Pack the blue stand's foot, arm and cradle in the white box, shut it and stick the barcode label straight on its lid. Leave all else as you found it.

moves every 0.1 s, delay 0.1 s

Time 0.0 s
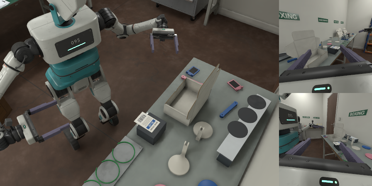C551 R411727404583507556555511417128e311740425 L533731511502507400400492497128e467760596

hold
R500503500 L500503500
R500509500e500509500 L500509500e500509500
R500514500e500515500 L500514500e501515500
R500513500e500515499 L500513500e501515500
R500507500e500508499 L500506500e501508500
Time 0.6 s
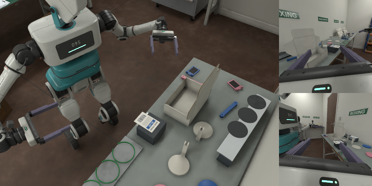C551 R411731404583507556555511417128e311743425 L534736511502507400400492497128e467763596

R500502500
hold
hold
L500501500
L500501499
R503503506498500503500 L502498488500500496500
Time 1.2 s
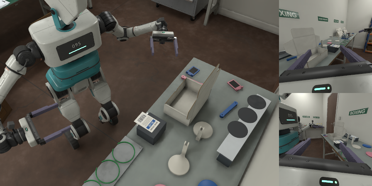C551 R411732404583507556555511417128e311745425 L534737511502507400400492497128e467765596

R508508514494501508500 L506494473501500490500
R512511520492502512500 L510491460502500485500
R514513523491502514500 L511489453501500483500
R515514524490502514500 L510487453501499482500
R514514524489502514500 L509487456501498481500
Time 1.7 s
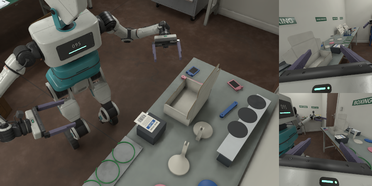C551 R415737413581526552552510415128e306740424 L537733495503508400401512498128e477765592

R513514525489502515500 L508486462501498481500
R514513525489502515500 L506486467501498481500
R514513524490502515500 L505486470500498481500
R513513523490502514500 L504486473500498481500
R513513524490502514500 L503486475500497481500
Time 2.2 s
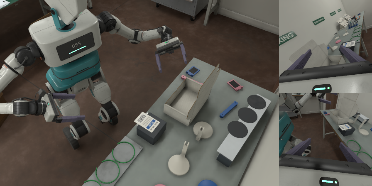C551 R423744426571558541546506411128e308732419 L541726474509508401411546496128e490762584

R512512524490502515500 L502485478499497481500
R511510520491502513500 L501484480499498482500
R509508515493501510500 L501484481499498482500
R504505509496501506500 L499484483499498481500
L498483485498498481500
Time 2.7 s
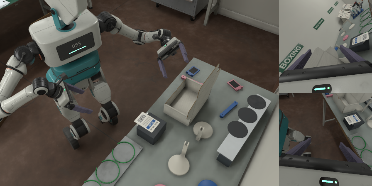C551 R429751438555580526542501409128e328733408 L542717462515503401434574492128e498759579

R500500501 L497482486498498482500
L497483487498498482500
L496483489498498482500
L495483490498498482500
L493483491498498481500
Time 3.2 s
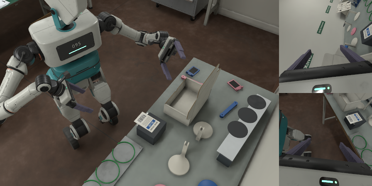C551 R430751439553581525542500409128e330733407 L541708454519494402464593488128e502758574

L493484491498498481500
L492483492497498482500
L491483493497499482500
L489484494497499482500
L488484495497499482500
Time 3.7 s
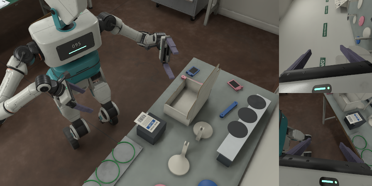C551 R430751439553581525542500409128e330733407 L536699449518483403500599483128e505757570

L487484495497499482500
L487485496497499482500
L486485497497499482500
L485486497497499482500
L484487497496500481500
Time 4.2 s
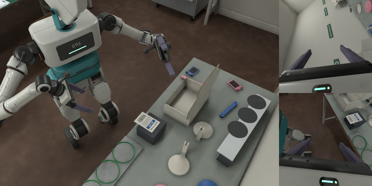C551 R430751439553581525542500409128e330733407 L529690447512472405534591478128e508753570

L483487498496500481500e511479511
L483489499497499482500e511477511
L482490499497500482500e512473512
L481490499496500482500e514465513
L481492500496500482500e512463513
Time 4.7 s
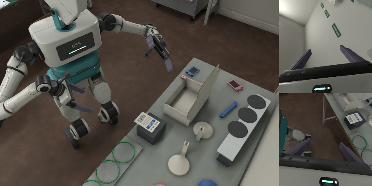C551 R430751439553581525542500409128e330733407 L520683446501464407564572473128e514742575

L478493501496501482500e510466510
L480494501496500482500
L479495501496500482500
L477496501496501482500
L477497502496501482500
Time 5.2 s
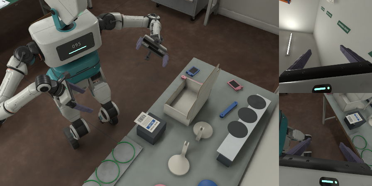C551 R430751439553581525542500409128e330733407 L509680446488458410585543469128e518727579

L478498502496501482500
L479500503496501481500
L479501503496501482500
L485502502497501488500
L494501501499501495500
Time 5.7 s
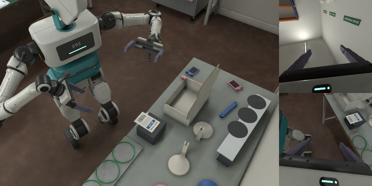C551 R430751439553581525542500409128e330733407 L497679447472459413593509465128e520721579

hold
L500500500500500500500
hold
hold
L491501501498500492500
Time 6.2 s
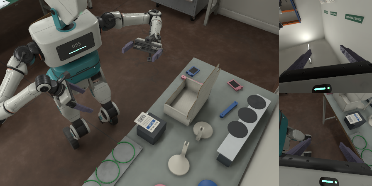C551 R430751439553581525542500409128e330733407 L495679447469459414593504465128e520721579

L482504503496501485500
L480505504496502482500
L481507503496502482500
L481509504496501482500
L480510504496502482500
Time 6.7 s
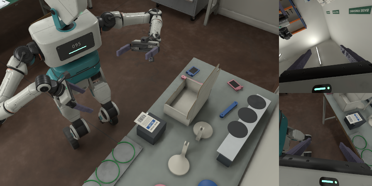C551 R430751439553581525542500409128e330733407 L487681448458463417590478463128e521719578

L481511504495502481500
L482512504495502482500
L482513505496502482500
L483514505496502482500
L485515505496503482500
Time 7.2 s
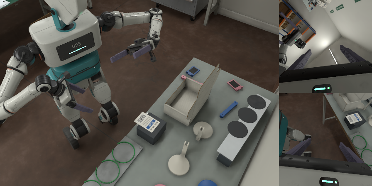C551 R430751439553581525542500409128e330733407 L477688451444474422576446464128e521717577

L486515505496503482500
L487516505496503482500
L488517505496503482500
L490518505496503482500
L491518505496503482500
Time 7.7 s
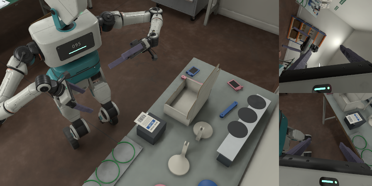C551 R430751439553581525542500409128e330733407 L469696453433489426550420466128e522716577

L493519504496503482500
L494520504497503482500
L496520504497503482500
L497521505496504482500
L498522505496504482500
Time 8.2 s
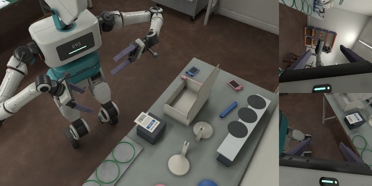C551 R430751439553581525542500409128e330733407 L465707456429509430518406470128e522714576

L499522504497504482500
L500521504497504482500
L502521504497504482500
L504522504497504482500
L505521504497504482500
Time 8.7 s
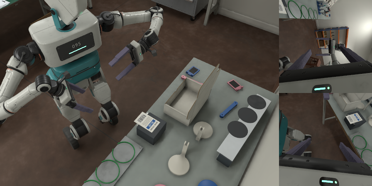C551 R430751439553581525542500409128e330733407 L465719458430529435482404477128e522714575

L506519504498504482500
L508519503498504482500
L510518503498504482500
L511517503498503482500
L513517503498503482500
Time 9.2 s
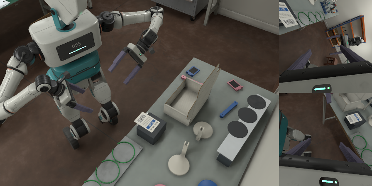C551 R430751439553581525542500409128e330733407 L469730460439549438449416484128e523713574

L515517503498504482500
L516515502498504482500
L517514502499504482500
L519514502499504482500
L521513501499504481500
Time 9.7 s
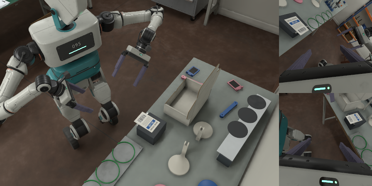C551 R430751439553581525542500409128e330733407 L478739462454566440422438491128e523712574

L521512501499504481500
L521512501499504482500
L522512502499503482500
L522511502499503482500
L522511501499504482500
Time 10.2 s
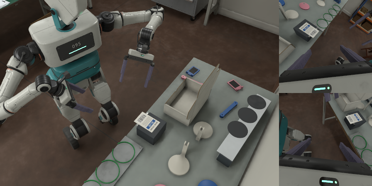C551 R430751439553581525542500409128e330733407 L490746462476577441405469499128e523711573

L521511501500504482500e501496502
L518509501500503485500e500496501
L514505501499502489500
L507504501499501494500
L502501500500500498500
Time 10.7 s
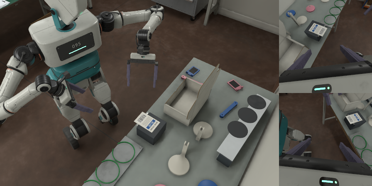C551 R430751439553581525542500409128e330733407 L500751463495581441400498506128e523710574

hold
hold
hold
B500500504
B500500512
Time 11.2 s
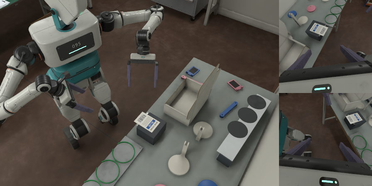C551 R430751439553581525542500409128e330733407 L500751463497581441400500505128e523710573

B500500521
B500500529
R501500500 L501500501 B500500536
B500500543
B500500550
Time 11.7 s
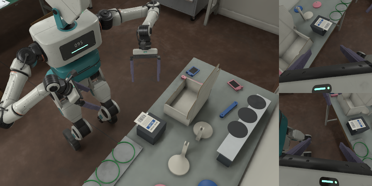C551 R439751443550581530551500414128e341733402 L506751475503581441400500495128e518710585

B500500557
B500500563
B500500568
L500500501 B500500572
R500500500500499500500 B500500575
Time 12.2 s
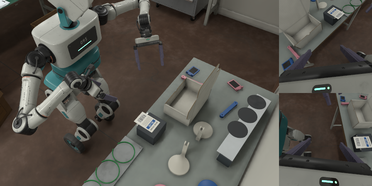C551 R456751456542581541570500429128e369733393 L514751503517581444404500472128e501710611

B500500578
B500500580
R500500501 B500500581
B500500581
B500500580
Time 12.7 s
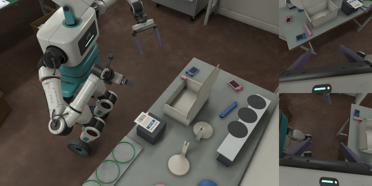C551 R473751478527581552589501454128e409733392 L515751540533581451417500444128e469710639

B500500578
B500500576
B500500572
B500500568
B500500563
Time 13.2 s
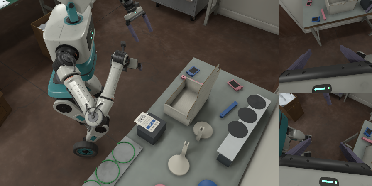C551 R483751503510581558598501481128e447734402 L505751574546581463437500422128e432710656

B500500558
R500500499 B500500552
L500500499 B500500545
B500500537
B500500529
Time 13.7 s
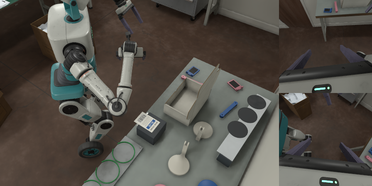C551 R485751521499581559600501502128e472733416 L492751595552581473454500411128e402710661

L501500500 B500500521
B500500513
R500500499500501499500 L501500499 B501500506
B507500501
B517500499
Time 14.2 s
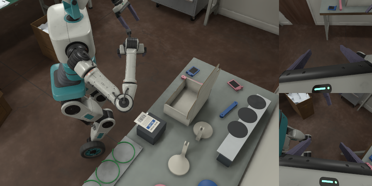C551 R485751526496581559600499507128e479733422 L488751601554581476459500409128e393710661

R502500500500500501500 B530500499
B542500500
B551500500
B557500500
B561500500
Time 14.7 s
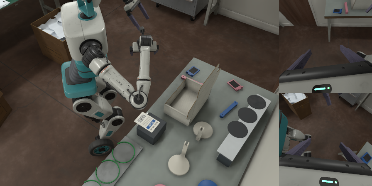C551 R506751531496581559600500506128e496733426 L508751606554581476459500409128e411710666

B562500500
B561500500
B557500500
B550500500
R499500500 B541500500
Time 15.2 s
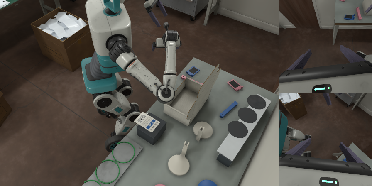C551 R538751540496581559600500507128e528733435 L541751615553581476459500409128e443710675

B530500500
B518500499
hold
B502500494
B503500484
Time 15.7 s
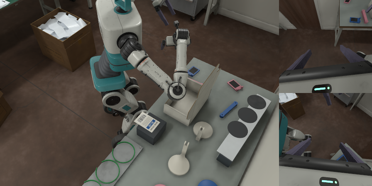C551 R549751543496581559600500506128e542733439 L552751618553581476459500409128e457710679

B506500473
B508500464
R500500499 L500500499 B511499455
B513499446
B514499438
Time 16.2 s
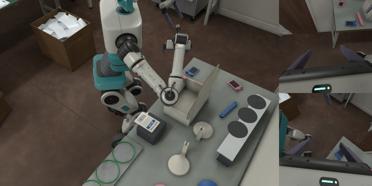C551 R552751532504581559600500493128e533733431 L565751606550581469447500415128e476710679

B515499432
L500500500 B516499428
L501500499 B517499425
B517499423
B517499422
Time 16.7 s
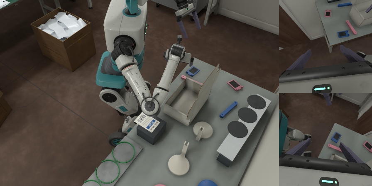C551 R555751508520581555594500466128e510733416 L588751575539581456426500433128e521710671

B517499423
B516499426
B515499430
B514499435
B513499441
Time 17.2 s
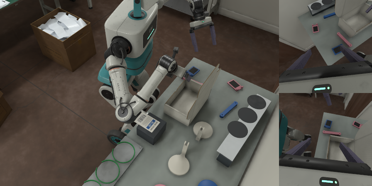C551 R551751483535581548581500441128e481733407 L601751538525581447410500456128e564710648

B512499449
L500500501 B510500458
B507500467
B505500477
B502500487
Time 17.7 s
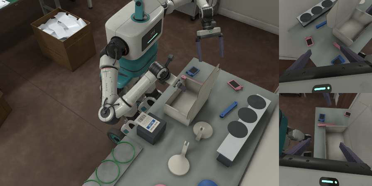C551 R545751469542581541570500428128e462733406 L604751515516581444404500472128e588710628

R501500501 L500500501
hold
hold
hold
hold
hold
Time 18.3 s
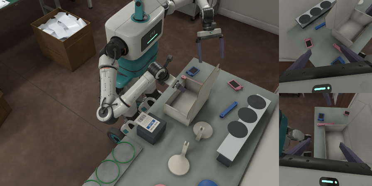C551 R545751468543581541569500427128e460733406 L604751514516581443404500473128e590710626

L505488492500502500492
L511476484500505500482
L515468477500507500500
L517465474500507500470
L518465470500508500500
